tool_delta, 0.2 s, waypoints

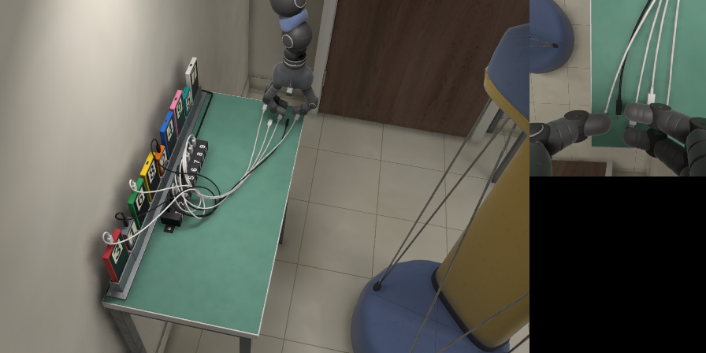R 114 1033 1034, 1 100 -1, -98 1 22, 13, tips 0 -19 159, 15 17 161, -15 17 160. Base. Camera 1889, 3 79 61, 100 -4 0

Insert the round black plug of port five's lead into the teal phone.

R506500522498500499501t500500500i500500500m500501500 B500500500
